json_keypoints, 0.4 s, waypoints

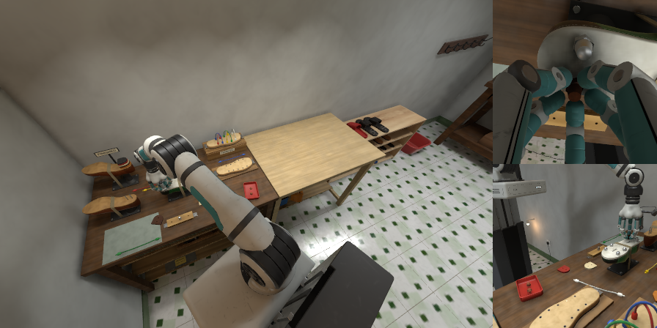R 739 75 135, 0 0 -100, -89 -45 0, 19, tips 0 -18 147, 17 -5 147, 10 14 147, -10 14 147, -17 -5 146. Base. Camera 2 134 978, 49 -45 -75, -68 -74 0
{"arm": {"points": [738.9, 75.3, 255.2, 756.1, 84.1, 135.2, 721.4, 66.4, 135.3], "thumb": [0.0, -18.1, 147.0], "index": [16.7, -5.4, 146.7], "middle": [10.1, 13.9, 146.5], "ring": [-9.9, 14.0, 146.5], "little": [-16.7, -5.3, 146.1]}, "base": [0.0, 0.0, 0.000]}

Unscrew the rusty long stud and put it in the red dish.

{"arm": {"points": [738.5, 76.0, 252.9, 747.8, 79.7, 132.9, 729.2, 72.5, 132.9], "thumb": [0.0, -9.5, 147.1], "index": [9.4, -2.5, 146.9], "middle": [5.7, 8.0, 146.8], "ring": [-6.9, 10.0, 146.5], "little": [-9.2, -2.9, 147.2]}}
